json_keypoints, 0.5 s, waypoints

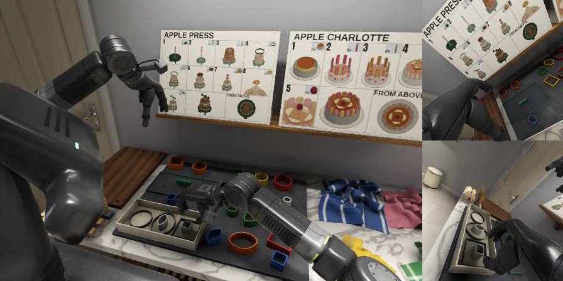R 433 1 953, 10 28 -95, 30 91 30, 40, tips 15 19 124, 24 74 125, 6 74 126, -10 40 66, -22 39 60. L 554 151 1205, 0 0 -100, -100 0 0, 96, tips 15 12 123, 23 -106 124, 6 -106 125, -10 -40 66, -21 -39 60. Base. Camera -76 -231 1505, 83 27 -48, 30 -95 -2
{"right": {"points": [420.6, -32.9, 1067.5, 424.1, -26.2, 944.0, 441.7, 27.9, 961.9], "thumb": [14.6, 19.5, 124.0], "index": [24.1, 74.0, 125.1], "middle": [6.4, 74.4, 125.6], "ring": [-10.1, 39.9, 65.8], "little": [-21.8, 39.2, 59.7]}, "left": {"points": [554.3, 151.2, 1325.4, 495.9, 151.2, 1205.5, 611.9, 151.3, 1205.2], "thumb": [15.1, 12.3, 123.0], "index": [23.2, -105.6, 124.3], "middle": [5.9, -106.2, 125.3], "ring": [-10.1, -40.4, 65.8], "little": [-21.3, -39.2, 59.5]}, "base": [0.0, 0.0, 0.000]}

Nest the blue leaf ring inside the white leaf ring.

{"right": {"points": [412.4, -92.8, 1053.2, 421.0, -76.5, 930.9, 447.6, -28.2, 953.8], "thumb": [14.7, 20.0, 124.0], "middle": [6.4, 74.5, 125.6], "ring": [-10.2, 40.0, 65.9], "little": [-21.6, 38.9, 59.8]}, "left": {"points": [554.3, 150.3, 1325.3, 495.9, 150.5, 1205.5, 611.9, 150.6, 1205.1], "thumb": [15.1, 12.0, 123.1], "index": [23.1, -105.7, 124.2], "ring": [-10.4, -40.6, 66.1], "little": [-21.0, -39.3, 59.5]}, "base": [-0.1, -0.1, 0.000]}
